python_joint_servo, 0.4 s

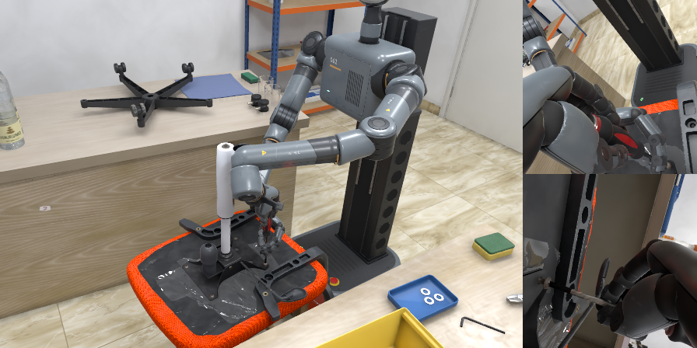R joints 34 -2 -43 42 -78 36 16, 564 218 696, 68 52 -51, -61 79 0, 0, tips 17 43 123, 24 52 124, 6 48 124, -13 48 120. L joints 67 47 -64 61 119 -104 -117, 568 230 833, -6 -8 -100, 82 57 -9, 22, tips 17 -29 123, 25 -67 124, 6 -67 124, -14 -43 57. Torso joints 588. Camera 1092 1025 1584, -45 -71 -54, -86 52 3
right.servo_j([0.601, -0.041, -0.745, 0.739, -1.361, 0.626, 0.282])
right.gripper.move(0.000)
right.move_thumb(0.017, 0.043, 0.123)
right.move_index(0.024, 0.052, 0.124)
right.move_middle(0.006, 0.048, 0.124)
right.move_ring(-0.013, 0.048, 0.120)
left.servo_j([1.167, 0.823, -1.111, 1.056, 2.079, -1.817, -2.050])
left.gripper.move(0.022)
left.move_thumb(0.017, -0.029, 0.123)
left.move_index(0.025, -0.067, 0.124)
left.move_middle(0.006, -0.067, 0.124)
left.move_ring(-0.014, -0.043, 0.057)
torso.move(0.588)

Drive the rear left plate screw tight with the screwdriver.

right.move_thumb(0.018, 0.047, 0.122)
right.move_index(0.024, 0.049, 0.123)
right.move_middle(0.006, 0.046, 0.123)
right.move_ring(-0.013, 0.049, 0.121)
left.servo_j([1.168, 0.822, -1.113, 1.057, 2.076, -1.816, -2.052])
left.gripper.move(0.026)
left.move_thumb(0.018, -0.027, 0.123)
left.move_index(0.025, -0.069, 0.124)
left.move_middle(0.006, -0.069, 0.124)
left.move_ring(-0.013, -0.043, 0.057)
